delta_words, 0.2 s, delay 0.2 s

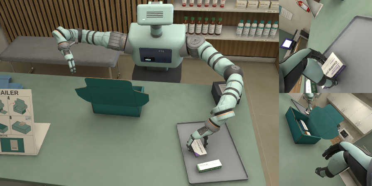R -397 835 1143, 9 97 -24, 35 -25 -90, 35, tips 13 15 104, 18 63 105, 4 63 105. L 219 947 693, 4 98 -17, 98 0 22, 54, tips 12 -6 104, 18 -73 105, 3 -72 105. Base. Camera 967, -3 67 75, 100 4 0

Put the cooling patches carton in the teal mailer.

R right 0 open 1t500500500m500501500 L close 12t500496500i500507500m500505500 B500500500
